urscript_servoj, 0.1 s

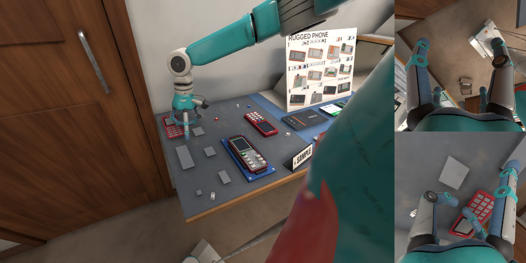R joints 48 49 -71 76 79 -68 -17, 451 -316 817, -10 8 -99, 63 78 0, 14, tips 0 -14 111, 90 0 114, 0 14 111, -94 0 110. L joints 85 54 -58 99 -81 104 -25, 452 200 1199, 0 0 -100, 0 -100 0, 126, tips 0 73 123, 73 0 123, 0 -73 123, -73 0 123. Torso joints 563. Base. Head -45 43. Camera 135 -58 1163, 52 -52 -68, -71 -71 0
servoj([0.8422, 0.8548, -1.2437, 1.3191, 1.3821, -1.1787, -0.2986]) # right
rq_move(227) # right
set_thumb([0.000, -0.014, 0.111]) # right
set_index([0.090, 0.000, 0.114]) # right
set_middle([0.000, 0.014, 0.111]) # right
set_ring([-0.094, 0.000, 0.110]) # right
servoj([1.4827, 0.9421, -1.0120, 1.7338, -1.4161, 1.8112, -0.4427]) # left
rq_move(0) # left
set_thumb([0.000, 0.073, 0.123]) # left
set_index([0.073, 0.000, 0.123]) # left
set_middle([0.000, -0.073, 0.123]) # left
set_ring([-0.073, 0.000, 0.123]) # left
set_torso([0.563])
set_base([0.000, 0.000, 0.0000])
set_head([-0.7844, 0.7510])

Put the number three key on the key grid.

servoj([0.8395, 0.8497, -1.2442, 1.3081, 1.3829, -1.1754, -0.3055]) # right
set_thumb([0.000, -0.013, 0.111]) # right
set_index([0.094, 0.000, 0.111]) # right
set_ring([-0.096, 0.000, 0.108]) # right
servoj([1.4832, 0.9405, -1.0127, 1.7312, -1.4167, 1.8115, -0.4437]) # left
set_base([0.000, 0.000, -0.0001])
